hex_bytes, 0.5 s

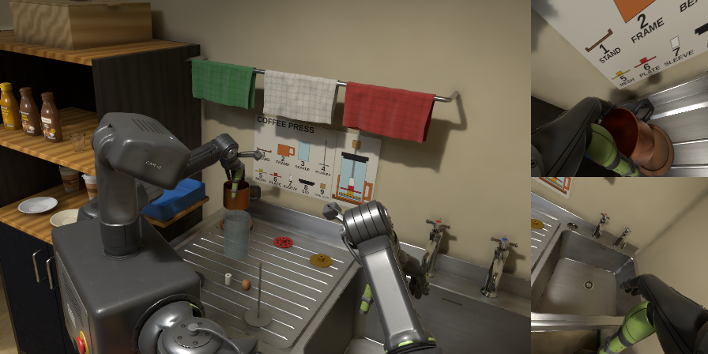R 253 544 703, 0 100 0, 82 0 57, 96, tips 15 -12 123, 21 106 124, 4 106 125, -13 107 122, -28 104 102. L -70 685 1461, 0 100 0, -18 0 -98, 93, tips 15 7 124, 21 -104 124, 3 -99 126, -13 -98 122, -28 -98 106. Base. Camera 832, 2 40 92, 100 -4 0

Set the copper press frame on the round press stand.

8008008008008008000008008008008008008008008008008008008008008008008208308F08008008002C17ED80E80080381180B800800800800800800800800800800800800
